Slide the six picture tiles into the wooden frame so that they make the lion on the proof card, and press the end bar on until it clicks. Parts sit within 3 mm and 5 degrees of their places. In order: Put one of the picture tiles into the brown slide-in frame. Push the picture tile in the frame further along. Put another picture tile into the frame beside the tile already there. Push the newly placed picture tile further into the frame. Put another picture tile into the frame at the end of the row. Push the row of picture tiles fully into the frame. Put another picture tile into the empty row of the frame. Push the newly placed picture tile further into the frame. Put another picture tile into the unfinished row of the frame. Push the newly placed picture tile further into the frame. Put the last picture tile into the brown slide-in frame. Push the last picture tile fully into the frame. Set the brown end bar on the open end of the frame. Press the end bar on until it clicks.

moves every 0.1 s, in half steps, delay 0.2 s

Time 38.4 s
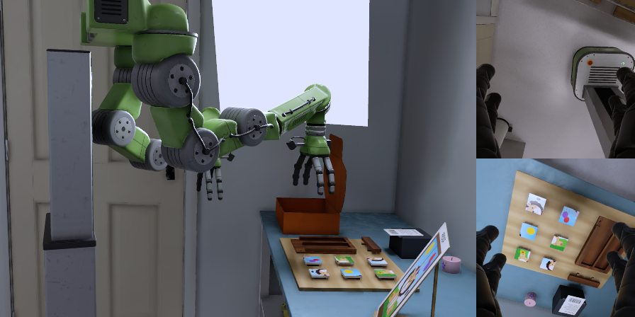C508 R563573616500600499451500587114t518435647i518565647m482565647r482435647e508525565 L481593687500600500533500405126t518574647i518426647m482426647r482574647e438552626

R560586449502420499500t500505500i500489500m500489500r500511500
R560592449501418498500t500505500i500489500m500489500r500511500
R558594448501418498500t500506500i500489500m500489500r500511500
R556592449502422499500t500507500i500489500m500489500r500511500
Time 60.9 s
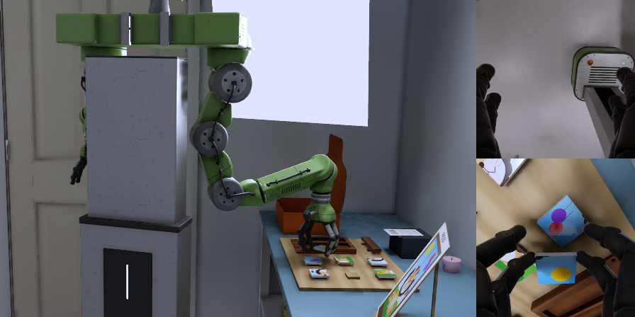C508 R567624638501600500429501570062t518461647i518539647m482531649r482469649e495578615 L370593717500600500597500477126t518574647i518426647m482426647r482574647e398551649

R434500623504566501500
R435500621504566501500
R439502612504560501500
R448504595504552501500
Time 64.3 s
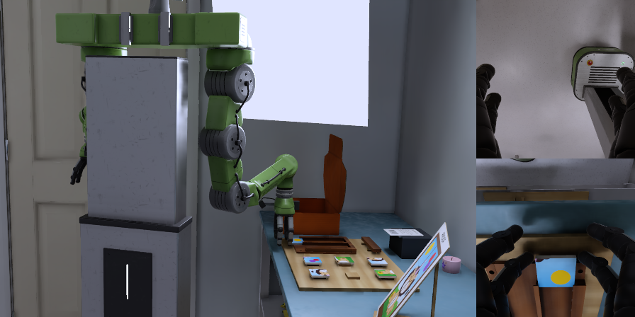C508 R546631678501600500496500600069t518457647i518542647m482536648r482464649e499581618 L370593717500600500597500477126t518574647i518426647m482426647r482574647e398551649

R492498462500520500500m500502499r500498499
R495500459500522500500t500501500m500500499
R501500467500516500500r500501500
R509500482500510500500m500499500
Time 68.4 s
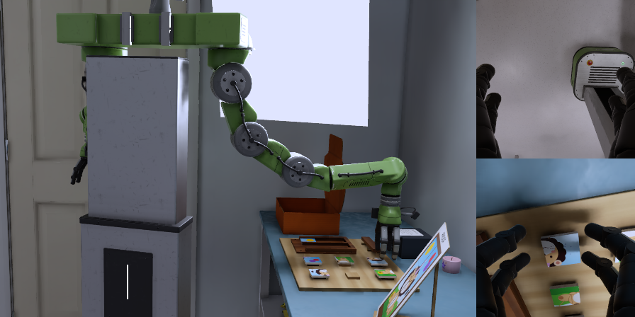C508 R626625632499600500498500400063t518461647i518539647m482539647r482461647e550559623 L371593717500600500597500477126t518574647i518426647m482426647r482574647e398551649

R499496498501498498500
hold
hold
R498506499
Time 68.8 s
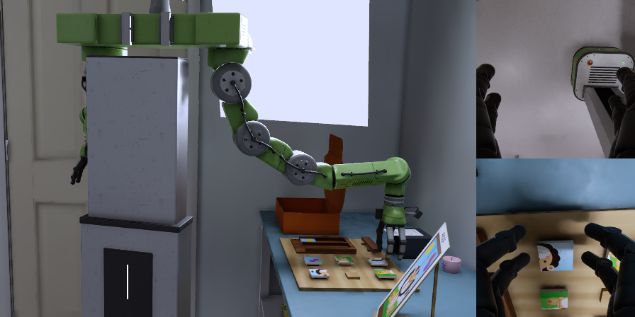C508 R626625632500600500502500400063t518461647i518539647m482539647r482461647e550559623 L371593717500600500597500477126t518574647i518426647m482426647r482574647e398551649

R498514499
R498522499500498500500
R498528501501496498500
R498526499
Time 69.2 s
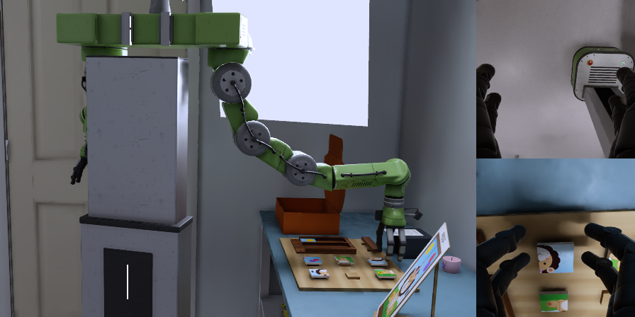C508 R627627632500600500502500400063t518461647i518539647m482539647r482461647e551559623 L371593717500600500597500477126t518574647i518426647m482426647r482574647e398551649

R496518499
R498506499
hold
R499498498500500500500
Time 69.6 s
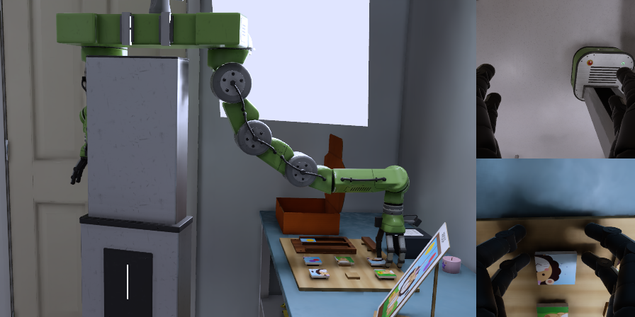C508 R627632632500600500504500400063t518461647i518539647m482539647r482461647e550560623 L371593717500600500597500477126t518574647i518426647m482426647r482574647e398551649

hold
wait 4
R496496499
hold
hold
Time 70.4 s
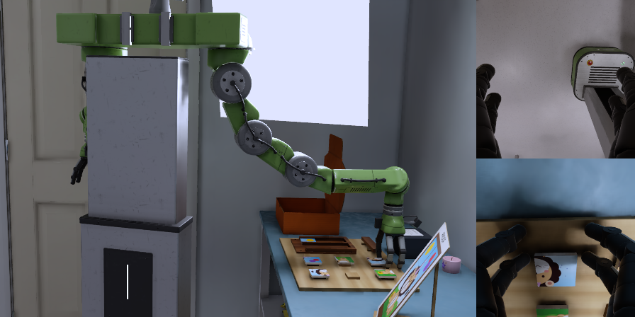C508 R627632632500600500504500400063t518461647i518539647m482539647r482461647e550560623 L371593717500600500597500477126t518574647i518426647m482426647r482574647e398551649

hold
Rm500485500r500516500
hold
Rm500485500r500515500
Rm500484498r500517498
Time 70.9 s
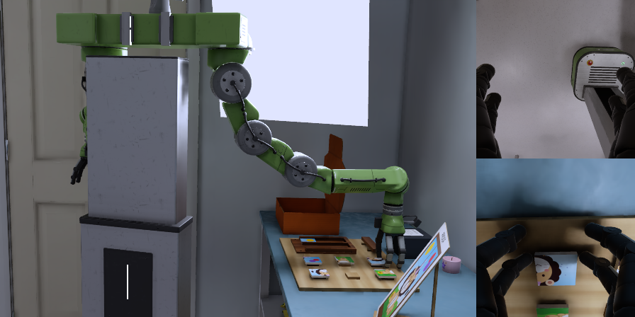C508 R626632632500600500504500400063t518461647i518539647m482532648r482468648e550560623 L371593717500600500597500477126t518574647i518426647m482426647r482574647e398551649

Rm500483497r500518497
hold
hold
hold
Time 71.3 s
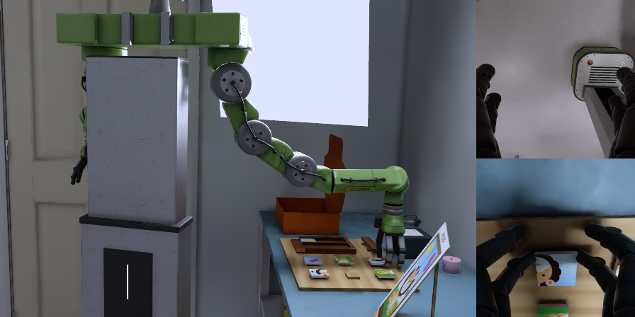C508 R626632632500600500504500400063t518461647i518539647m482532648r482469649e550560623 L371593717500600500597500477126t518574647i518426647m482426647r482574647e398551649

hold
R497492497
R497484497
R498472499500502500500
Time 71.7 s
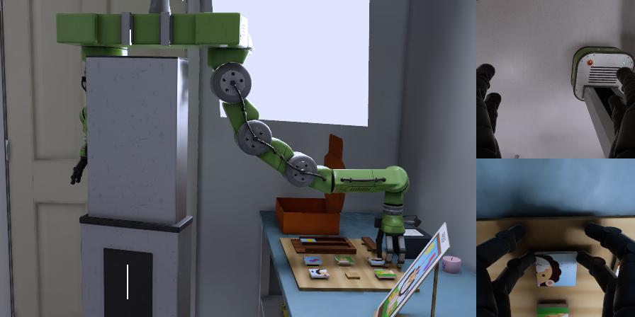C508 R626631632500600500504500400063t518461647i518539647m482532648r482469649e550560623 L371593717500600500597500477126t518574647i518426647m482426647r482574647e398551649

R493464502500506500500
R481468509500520500500
R463476519500538500500
R441486531499562502500
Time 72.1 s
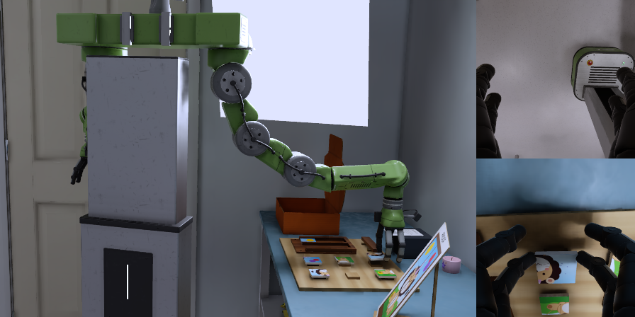C508 R625626633500600500498500400063t518461647i518539647m482532648r482469649e548560623 L371593717500600500597500477126t518574647i518426647m482426647r482574647e398551649

R423494543499580502500
R414498548499594502500
R407498550501600502500
R404498552501604502500
